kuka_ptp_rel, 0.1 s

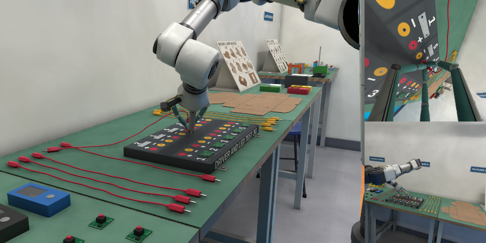R joints 119 30 -126 121 -112 100 -30, 502 -263 849, 38 -64 -67, 33 -59 74, 1, tips 0 -2 196, 9 4 198, -9 4 199. Torso joints 253. Base. Camera 96 605 1102, 43 -87 -25, -90 -44 1

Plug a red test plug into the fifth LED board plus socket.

PTP_REL {A1 0.28, A2 0.22, A3 0.04, A4 0.10, A5 0.10, A6 0.03, A7 -0.25}
GRIP(3.0)
SET_index({index_x 0.1, index_y 1.0, index_z 0.0})
SET_middle({middle_x -0.1, middle_y 1.1, middle_z 0.0})
